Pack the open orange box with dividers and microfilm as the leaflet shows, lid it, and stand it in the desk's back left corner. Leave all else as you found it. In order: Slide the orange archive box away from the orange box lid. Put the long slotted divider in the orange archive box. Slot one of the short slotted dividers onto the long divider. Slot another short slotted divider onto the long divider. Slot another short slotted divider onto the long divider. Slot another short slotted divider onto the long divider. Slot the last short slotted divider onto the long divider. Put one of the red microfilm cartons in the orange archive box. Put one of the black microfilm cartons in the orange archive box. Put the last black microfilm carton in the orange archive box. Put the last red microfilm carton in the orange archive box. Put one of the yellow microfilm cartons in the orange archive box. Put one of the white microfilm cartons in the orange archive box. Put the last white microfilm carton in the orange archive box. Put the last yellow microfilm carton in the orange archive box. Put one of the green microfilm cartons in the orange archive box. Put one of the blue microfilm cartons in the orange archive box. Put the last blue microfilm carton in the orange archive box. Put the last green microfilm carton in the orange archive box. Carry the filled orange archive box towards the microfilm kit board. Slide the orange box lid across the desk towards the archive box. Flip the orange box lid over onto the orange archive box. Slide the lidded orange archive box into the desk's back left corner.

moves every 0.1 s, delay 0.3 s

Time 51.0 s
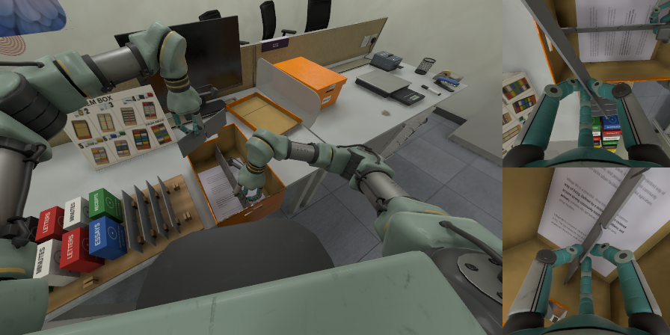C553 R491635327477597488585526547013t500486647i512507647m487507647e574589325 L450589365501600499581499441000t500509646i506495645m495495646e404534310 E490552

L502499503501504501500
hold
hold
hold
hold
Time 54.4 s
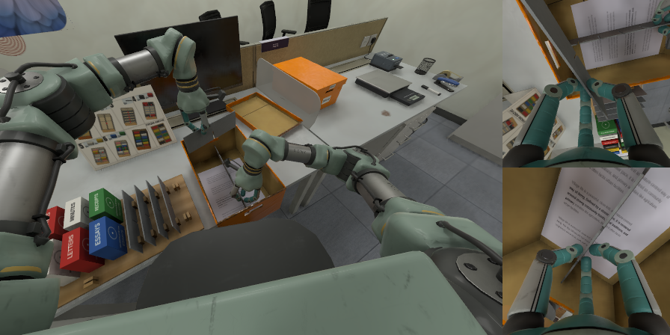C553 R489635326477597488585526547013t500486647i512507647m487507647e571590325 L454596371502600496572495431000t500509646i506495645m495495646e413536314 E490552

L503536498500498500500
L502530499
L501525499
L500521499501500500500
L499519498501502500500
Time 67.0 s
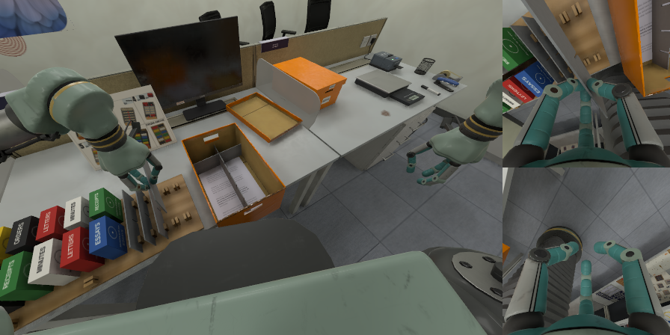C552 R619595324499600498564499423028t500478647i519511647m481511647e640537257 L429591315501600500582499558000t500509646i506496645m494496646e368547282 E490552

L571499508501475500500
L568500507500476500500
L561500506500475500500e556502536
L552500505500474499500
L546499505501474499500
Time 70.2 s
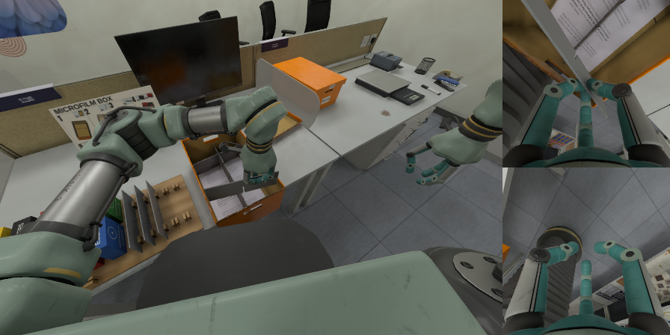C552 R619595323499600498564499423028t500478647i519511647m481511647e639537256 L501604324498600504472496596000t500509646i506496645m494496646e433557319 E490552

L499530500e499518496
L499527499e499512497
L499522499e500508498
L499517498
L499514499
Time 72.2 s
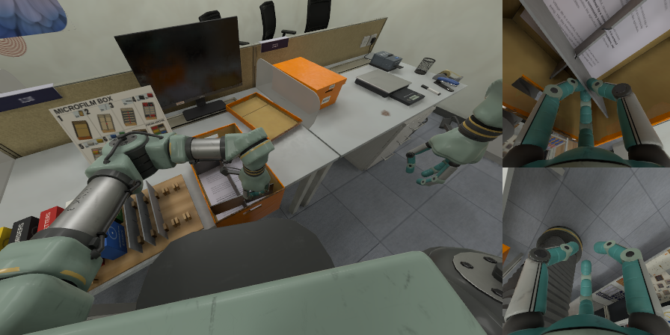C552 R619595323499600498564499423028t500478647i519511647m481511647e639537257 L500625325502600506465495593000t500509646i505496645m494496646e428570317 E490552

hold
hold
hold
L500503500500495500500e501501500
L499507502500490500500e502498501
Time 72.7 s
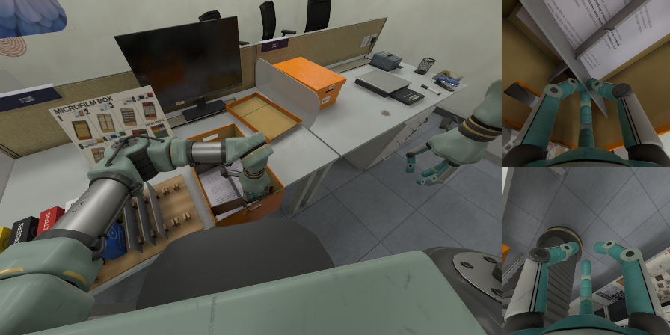C552 R619595323499600498564499423028t500478647i519511647m481511647e639537256 L500628325502600506465495593000t500509646i505496645m494496646e428571316 E490552

L499511502500488500500
L499512502500488500500
L499512501
L499512500
L499511499
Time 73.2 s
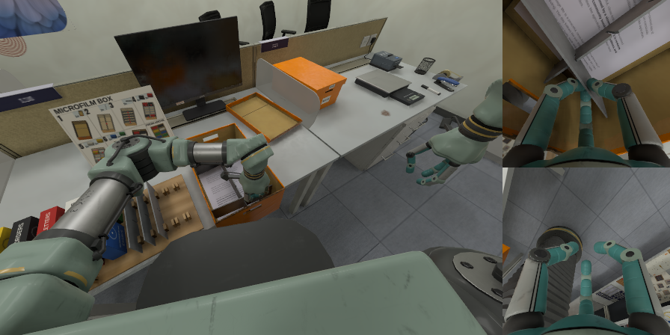C552 R619595323499600498564499423028t500478647i519511647m481511647e639537256 L500630326502600506457495590000t500509646i505496645m494496646e428571316 E490552

L499509499
L499506499
hold
hold
hold
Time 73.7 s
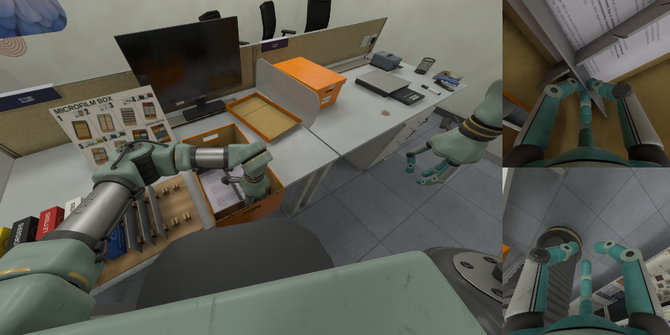C552 R619595323499600498564499423028t500478647i519511647m481511647e639537256 L500634326501600506452495588000t500509646i505496645m494496646e429574315 E490552

hold
hold
hold
Lt500487493i486509490m515510489
Lt500495498i494504497m506504497
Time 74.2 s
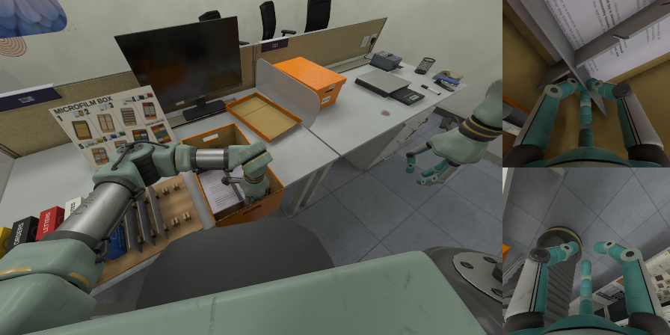C552 R619595323499600498564499423028t500478647i519511647m481511647e639537256 L499635326501600506452495588000t500509646i505496645m494496646e429575315 E490552

Lt500501500i501500500m499500500
Lt500502500i502499500m498499500
Lt500503499i503499499m498499499
Lt500503500i504498500m497498500
Lt500506500i506497501m494497500
Lt500504500
Li504498501m495498500
hold
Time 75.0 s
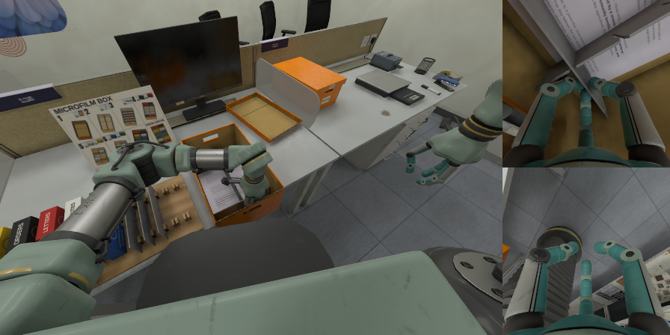C552 R619595323499600498564499423028t500478647i519511647m481511647e639538256 L499635326501600506452495588008t500514647i509494645m491494646e429575315 E490552

Li502500500
hold
L500498499
L500490498
L499479498
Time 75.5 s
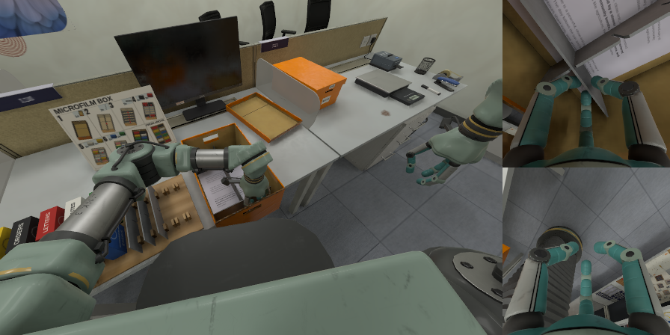C552 R619595323499600498564499423028t500478647i519511647m481511647e639538256 L499635326501600506452495588018t500517646i514492646m485491646e429575315 E490552

L499466498
L499456498499500500500
L499445499497500500500
L499436500496500501500
L492434499495503501500
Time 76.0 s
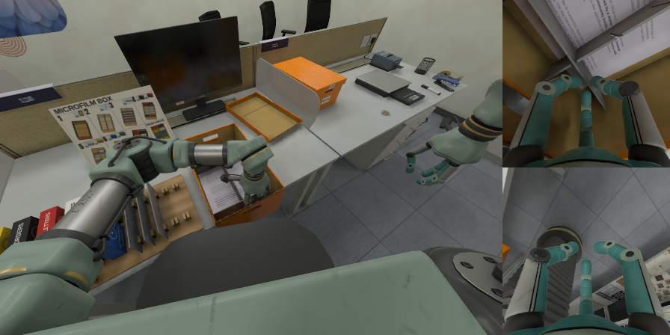C552 R619595323499600498564499423028t500478647i519511647m481511647e639538256 L499629326501600506452495588018t500517646i515492646m485491646e429572316 E490552

L483439497496507501500
L468456494497514501500
L455473492498520501500
L444488490499524501500
L440495490499526500500e445493483
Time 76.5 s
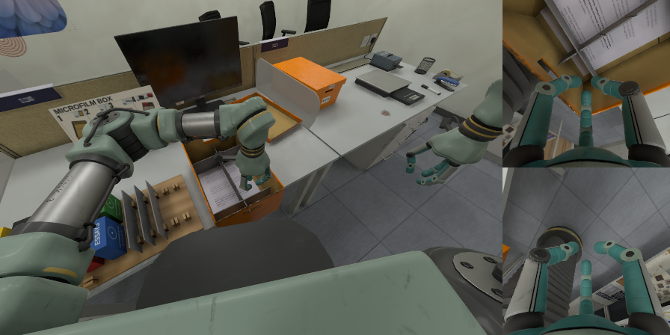C552 R619595323499600498564499423028t500478647i519511647m481511647e639537256 L497607326501600502455499589018t500517646i515492646m485491646e427556319 E490552

L438498489500527500500
L438499489500528500500
L438499488500528501500
L438499488500528501500
L440499488499527501500
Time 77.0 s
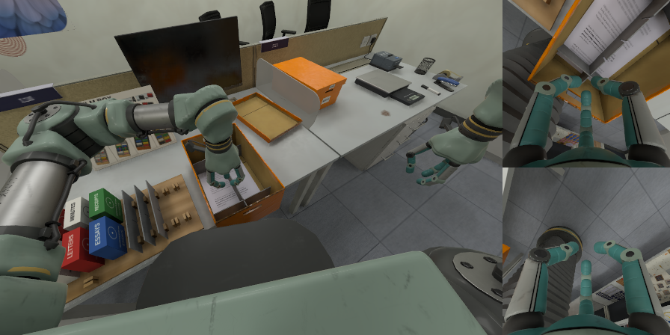C552 R619595323499600498564499423028t500478647i519511647m481511647e640537256 L476602322501600500485500599018t500517646i515492646m485491646e409550314 E490552

L442499489500527500500
L445499489499527500500
L448499490500527500500
L452500490500527500500
L454501491500527500500
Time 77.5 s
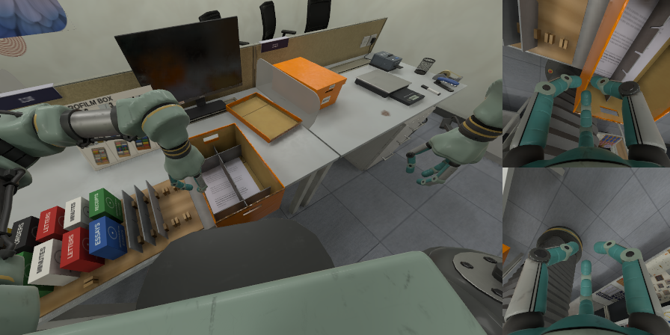C552 R619595324499600498564499423028t500478647i519511647m481511647e640537256 L454603319500600500522500598018t500517646i515492646m485491646e388546302 E490552

L451502489500525500500
L446503488500523500500
L442508484500522500500
L441514481500522500500
L450524481500524501500
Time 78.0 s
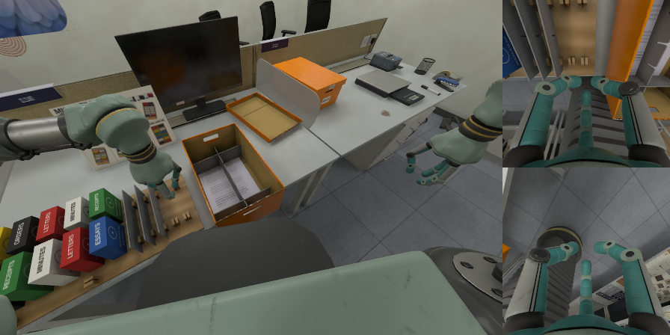C552 R619595324499600498564499423028t500478647i519511647m481511647e640538257 L435603315500600500554500584018t500517646i515492646m485491646e372542288 E490552

L463534485500525501500
L478538490500524501500
L489537494500520500500
L495526497500514500500
L498515498
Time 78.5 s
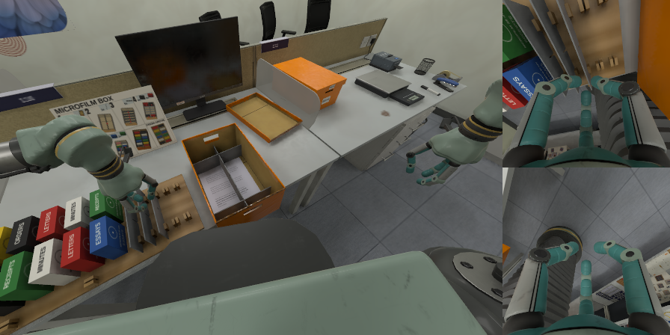C552 R619595324499600498564499423028t500478647i519511647m481511647e640538257 L417611310500600500577500564018t500517646i515492646m485491646e361544270 E490552

hold
hold
hold
hold
hold
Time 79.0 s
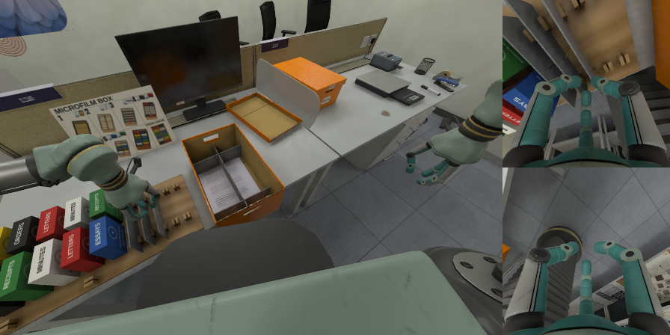C552 R619595324499600498564499423028t500478647i519511647m481511647e640538257 L415620309500600500586500551018t500517646i515492646m485491646e359548267 E490552

L500508499
L500518498
L500527498
L500531498
L500530498
L500526499
L500518499
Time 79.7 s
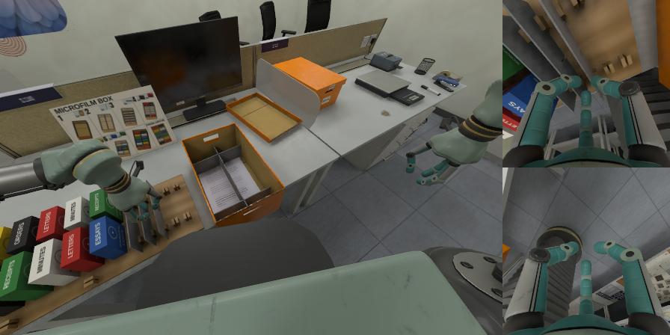C552 R619595324499600498564499423028t500478647i519511647m481511647e640538257 L415624309500600500586500551018t500517646i515492646m485491646e360550268 E490552

hold
hold
hold
hold
hold
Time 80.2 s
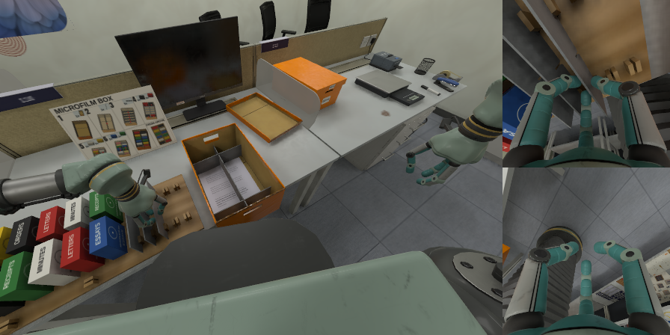C552 R619595324499600498564499423028t500478647i519511647m481511647e640538257 L415633309500600500586500551018t500517646i515492646m485491646e360555268 E490552

Lt500495500i496502500m503502500
hold
Lm503502500
Lt500495500i496502500m504502500
Li496502500m504502500
Lt500495500i496502500m504502500
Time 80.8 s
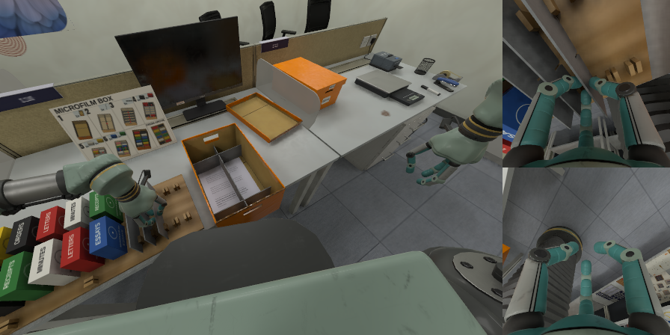C552 R619595324499600498564499423028t500478647i519511647m481511647e640538257 L415634309500600500586500551012t500513646i512493646m487493646e360556268 E490552

Lt500501500i501500500m504503500
Lm504503500
Lm505504499
Lt500497499i498502499m502502499
Lt500491496i490506495m508506494
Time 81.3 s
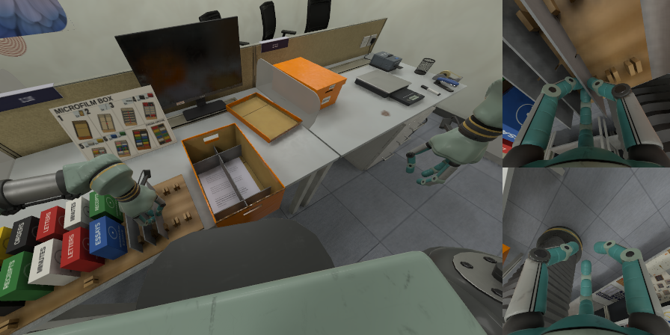C552 R619595324499600498564499423028t500478647i519511647m481511647e640538257 L415633309500600500586500551006t500511647i510494647m491494647e360555268 E490552

Lt500485493i483510490m515509489
L500494499t500483490i481511486m519512485
L500485499i483511488
L500472499t500484491
L499460499
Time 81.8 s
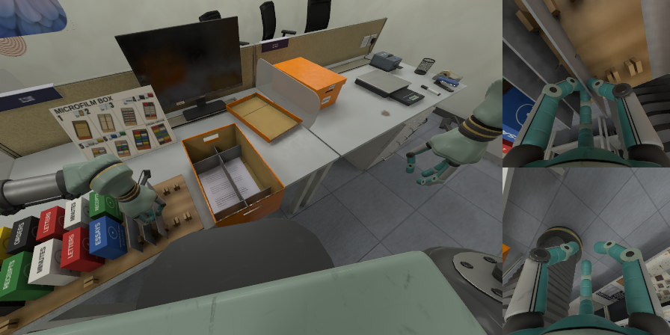C552 R619595324499600498564499423028t500478647i519511647m481511647e640538257 L415634309500600500586500551000t500510647i507495645m495496646e360556268 E490552

L499447499
L499435499
L500427499
L500422499
L504426501500503500500
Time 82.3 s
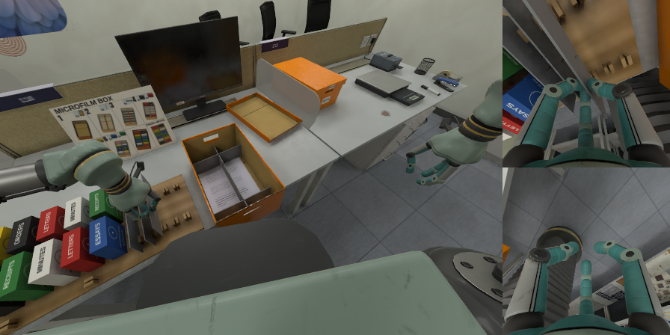C552 R619595324499600498564499423028t500478647i519511647m481511647e640538257 L415621309500600500586500551000t500509646i506496645m495495646e360551267 E490552

L510436505500507500500m517513487
L519452511500513500500e514468520
L525470516499519500500e518477529
L531484520499524500500e523482536
L536493523499526500500
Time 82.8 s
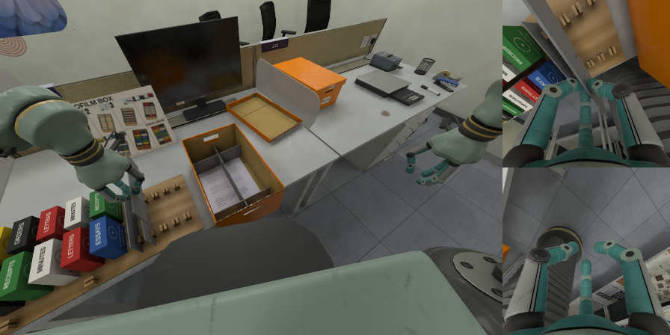C552 R619595324499600498564499423028t500478647i519511647m481511647e640538257 L416594310500600501588500548000t500509646i506496645m495496646e360537267 E490552

L542497527500527500500
L549499532501527500500
L551500533501527500500
L547500530501527499500
L540500525500527499500
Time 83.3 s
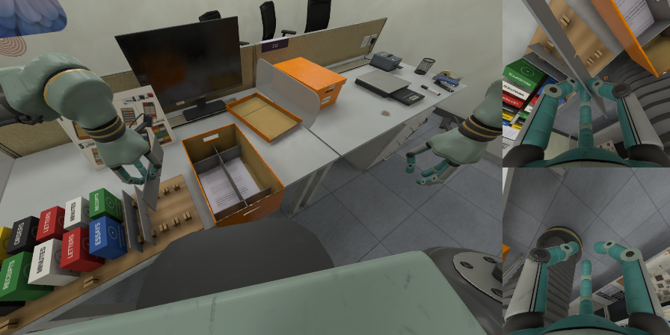C552 R619595324499600498564499423028t500478647i519511647m481511647e640538257 L429589318500600500598500519000t500509646i506496645m495496646e368530279 E490552

L533500520500527499500
L530499518500527500500
L529499518501528500500
L529499519501528500500
L530500520501528500500
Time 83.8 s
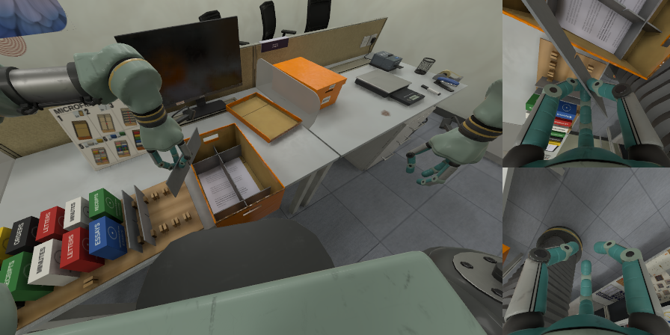C552 R619595323499600498564499423028t500478647i519511647m481511647e640537256 L446589329500600500599500483000t500509646i506496645m495496646e382527295 E490552

L531500520501527499500
L532500520501527499500t499484490m516513487
L532500520500526500500
L531500519500525500500
L525499515500519500500
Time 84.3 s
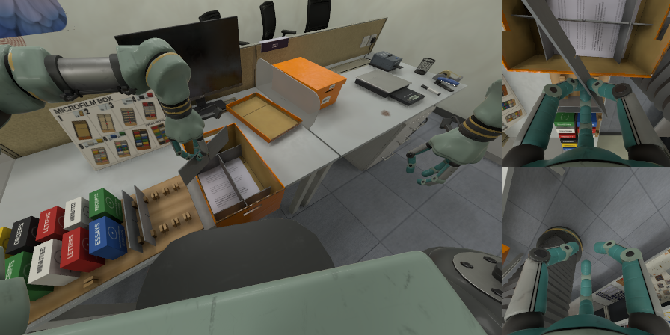C552 R619595324499600498564499423028t500478647i519511647m481511647e640537256 L458589337500600500586500449000t500509646i506496645m495496646e394525303 E490552

L516499509501512500500
hold
L501499501
hold
hold
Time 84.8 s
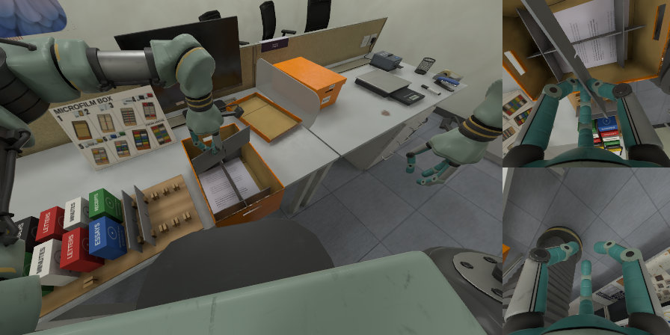C552 R619595323499600498564499423028t500478647i519511647m481511647e639537256 L468590343500600500569500428000t500509646i506496645m495496646e405524309 E490552

hold
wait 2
Lt499483491i485512489m515514488
hold
hold
L498508498498500499500
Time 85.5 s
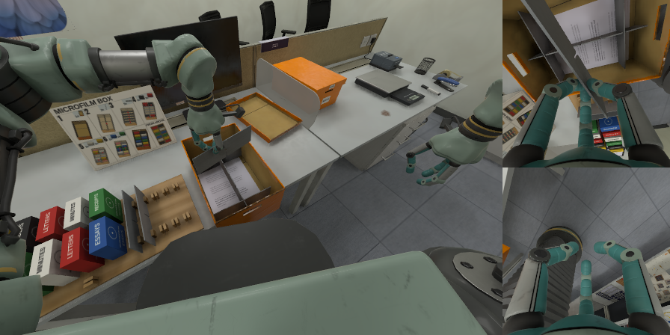C552 R619595323499600498564499423028t500478647i519511647m481511647e639537256 L468590344500600501568501427000t500509646i506496645m495496646e406524310 E490552

L497518498496500498500t499483490i485511489
L497531498
L498539499497501499500
L498542500499504499500t500484491i483510488m518511487
L498543501499507500500
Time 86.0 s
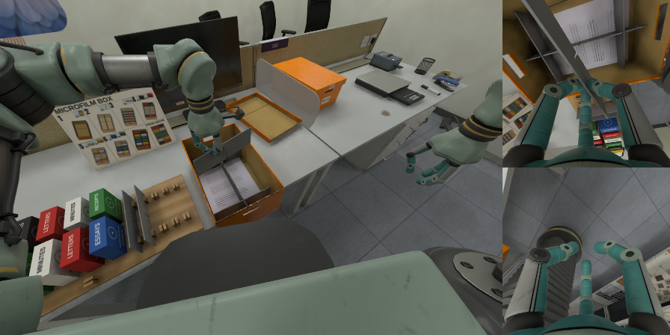C552 R619595323499600498564499423028t500478647i519511647m481511647e639537256 L468593344501600498569498427000t500509646i506496645m495496646e406526310 E490552

L498541501500509500500
L498539501500509500500
L498536500500507500500
L498533500
L499530499
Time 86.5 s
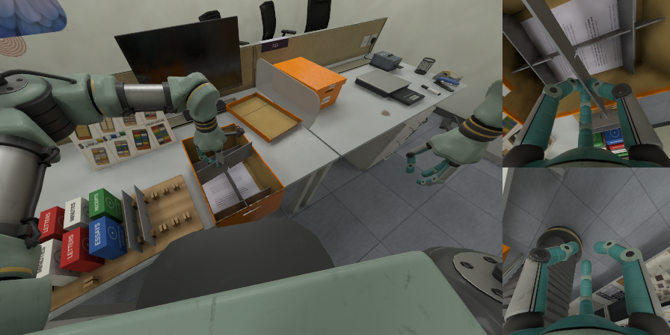C552 R619595323499600498564499423028t500478647i519511647m481511647e640537256 L467609344501600496564496423000t500509646i506496645m495496646e406536312 E490552

L499527498
L500522498
L499517499
L499514499
L499512499
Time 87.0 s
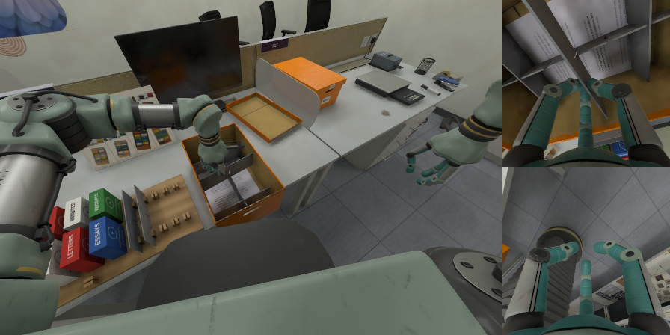C552 R619595323499600498564499423028t500478647i519511647m481511647e640537256 L467621344501600496560496420000t500509646i506496645m495496646e407544313 E490552

L499508499
L499504499
hold
hold
hold
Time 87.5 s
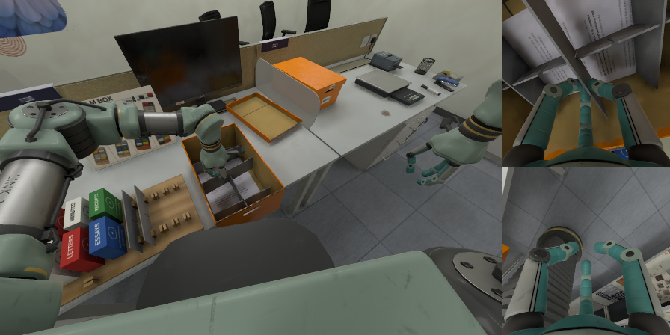C552 R619595323499600498564499423028t500478647i519511647m481511647e640537256 L467627344501600496560496420000t500509646i506496645m495496646e407548313 E490552

L499503500501504500500
L498507501501509500500
L497511502500511500500
L498512502500511500500
L498512501
L499512500
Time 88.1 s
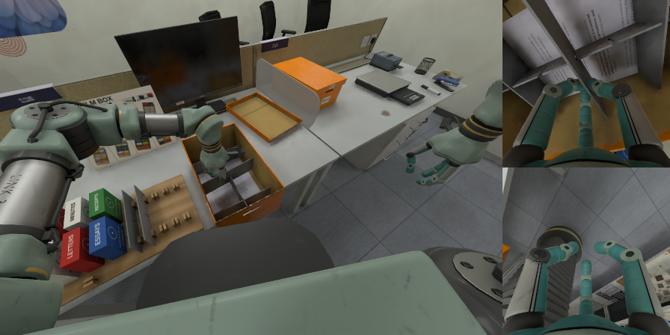C552 R619595323499600498564499423028t500478647i519511647m481511647e640537256 L467628345501600496557497418000t500509646i506496645m495496646e407548313 E490552

L499511500m517513487
L500509499
L500506499
hold
hold
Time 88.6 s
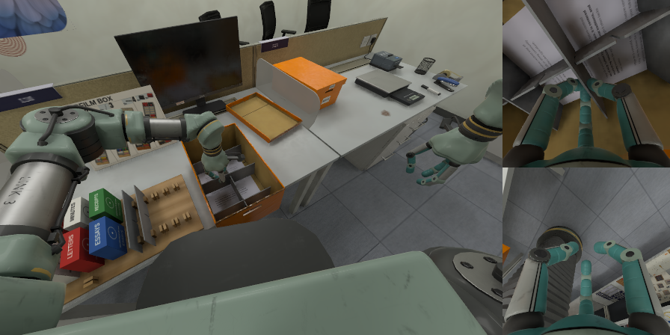C552 R619595323499600498564499423028t500478647i519511647m481511647e640537256 L466633345500600496549496413000t500509646i506496645m495496646e408551314 E490552

Lm518512487
L499499499
hold
hold
Lt500492496i491506495m509506494
Lt500499500i499500500m501500500
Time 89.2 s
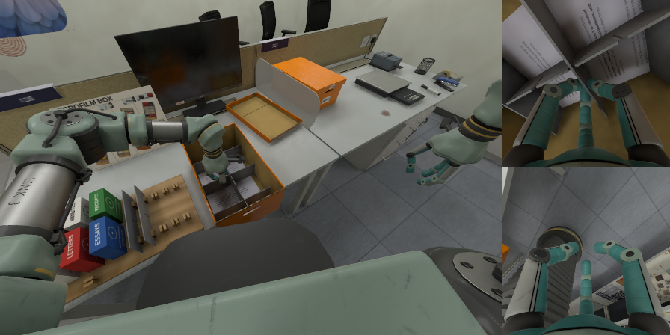C552 R619595323499600498564499423028t500478647i519511647m481511647e640537256 L466635346500600496549496413000t500509646i506496645m495496646e409552314 E490552

Lt500502500i501499500m499499500
Lt500503500i502499500m498499500
Lt500503499i503499499m497499499
Lt500505500i505498500m493497500
Li505498500
Lt500503500i505498501
Lm497499501
Lm498500500
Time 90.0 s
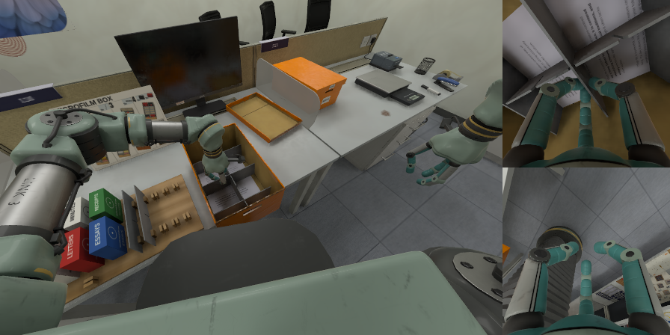C552 R619595323499600498564499423028t500478647i519511647m481511647e640537256 L466635346500600496549496413008t500514647i509494645m491493646e409552314 E490552

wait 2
L499493499
L499483499
L499471500
L499462499e496481499
L499451499501501500500e496472498
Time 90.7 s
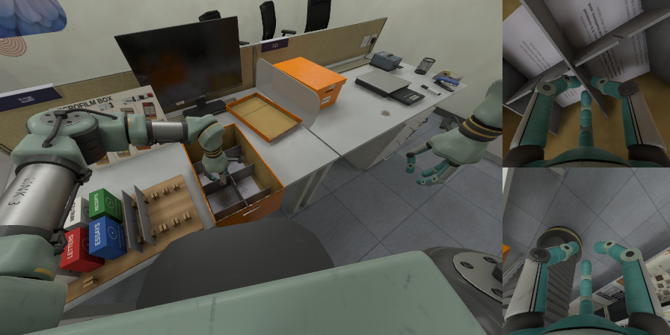C552 R619595323499600498564499423028t500478647i519511647m481511647e640537256 L466635346500600496549496413018t500517647i514492646m485492646e409552314 E490552

L499441498502500500500
L496435496503498500500
L490437491503495500500
L482450485502490500500
L473469479501483500500
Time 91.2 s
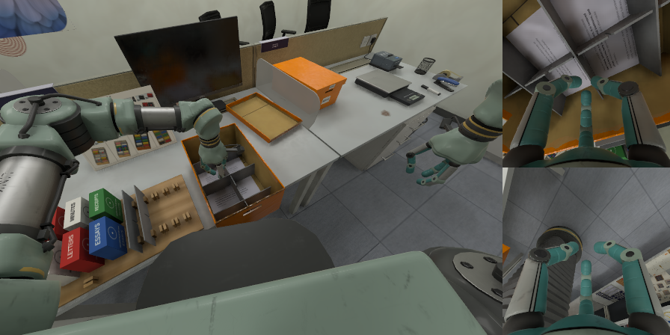C552 R619595323499600498564499423028t500478647i519511647m481511647e640537256 L466621346500600497549497413018t500517647i514492646m485492646e407544313 E490552

L465485475500478500500
L461495472500474500500
L459500471500473500500
L458502470500473500500
L458503469499473500500
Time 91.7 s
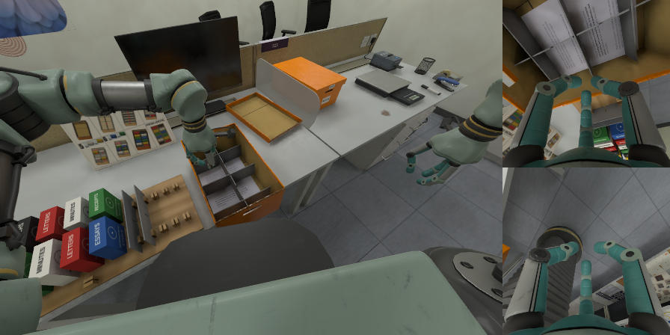C552 R619595323499600498564499423028t500478647i519511647m481511647e639537256 L459603341501600500561500421018t500517647i514492646m485492646e398532308 E490552

L458503469499473500500
L458503469499473500500
L458502469500473501500
L458502469500473501500
L458502469500473500500
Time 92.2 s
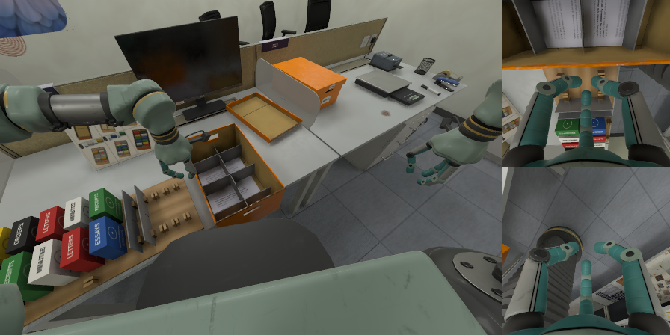C552 R619595324499600498564499423028t500478647i519511647m481511647e640537256 L444604330501600500585499447018t500517647i514492646m485492646e382534297 E490552

L458503469500473500500
L458503470500473500500
L458503470500473500500
L458503470500473500500
L459505470499473500500
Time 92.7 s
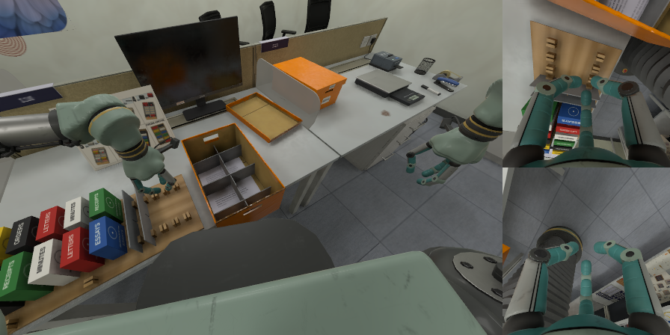C552 R619595324499600498564499423028t500478647i519511647m481511647e640537257 L428605319501600500598500480018t500517647i514492646m485492646e369537282 E490552

L463508472499473500500
L468515477499473500500
L475522482500473501500
L483528487500475501500
L490531492500477501500
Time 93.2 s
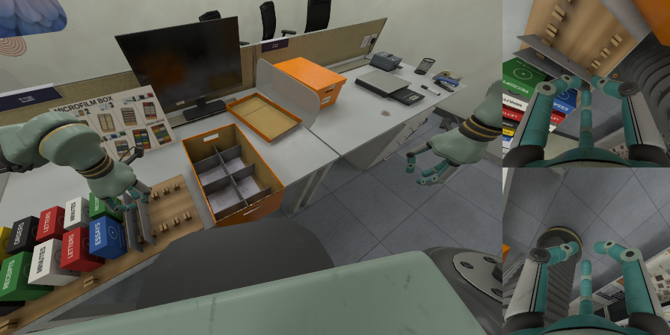C552 R619595324499600498564499423028t500478647i519511647m481511647e640538257 L413607308501600500599499516018t500517647i514492646m485492646e358540264 E490552

L495527495500482500500
hold
L499508498
hold
hold
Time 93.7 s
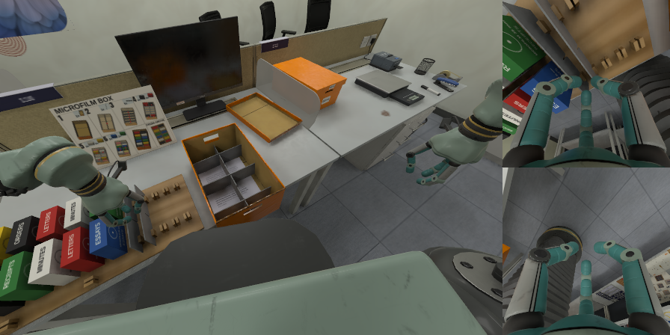C552 R619595324499600498564499423028t500478647i519511647m481511647e640538257 L406617303500600500588500547018t500517647i514492646m485492646e355546257 E490552

hold
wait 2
L499509500
L499518500
L499527500
L499530500
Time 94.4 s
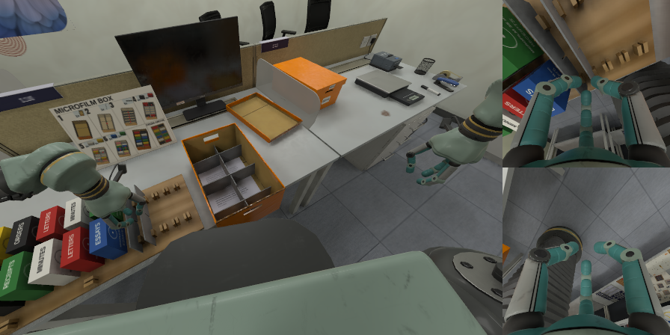C552 R619595324499600498564499423028t500478647i519511647m481511647e640538257 L406620303500600500586500551018t500517647i514492646m485492646e355548256 E490552

L500529500
L500526499
L500518499
hold
hold
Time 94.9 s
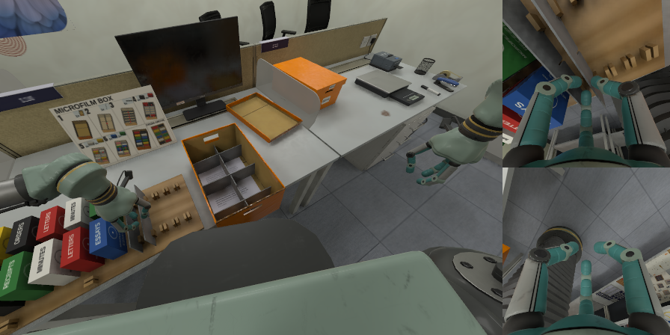C552 R619595324499600498564499423028t500478647i519511647m481511647e640538257 L406629304500600500586500551018t500517647i514492646m485492646e356552258 E490552

hold
hold
Lt500496500i497502500m503502500
Lt500495500m504502500
Lt500495500i496502500m504502500
Lt500495500i496502500m504502500
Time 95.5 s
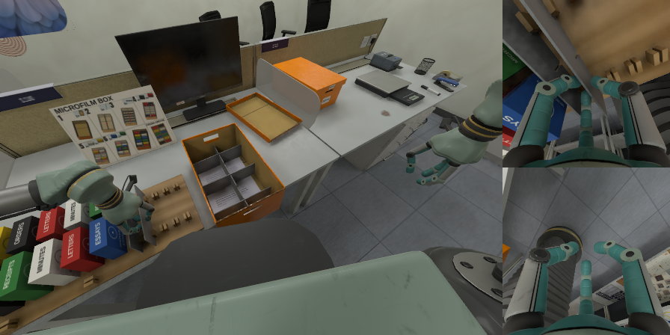C552 R619595324499600498564499423028t500478647i519511647m481511647e640538257 L406634304500600500586500551018t500517647i514492646m485492646e356554258 E490552

Lt500495500i496502500m504502500
Lt500497500i496503500m504503500
Lt500501500i496503500m500501500
Lt500501499i495504499
Lt500497499i498502499m502502499
